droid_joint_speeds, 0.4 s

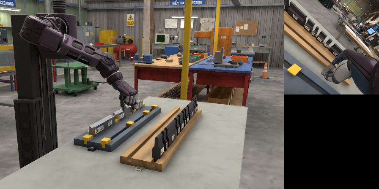R joints 88 79 -114 105 46 -43 66, 471 -393 120, -1 0 -100, 96 -28 -1, 12, tips 13 21 104, 12 55 106, 5 38 52, -9 35 47, -18 35 43. Torso joints 776. Base. Camera 626 -1378 404, -10 97 -22, 99 11 2

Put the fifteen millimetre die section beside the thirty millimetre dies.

[-0.05, 0.52, 0.03, -0.15, 0.42, 0.38, -0.81, 1.00, 0.000, 0.000, 0.000, 0.000, 0.000, 0.000, 0.000, 0.000, 0.000, 0.000, 0.000, 0.000, 0.000, 0.000, 0.000, 0.000, 0.000, 0.000, 0.000]
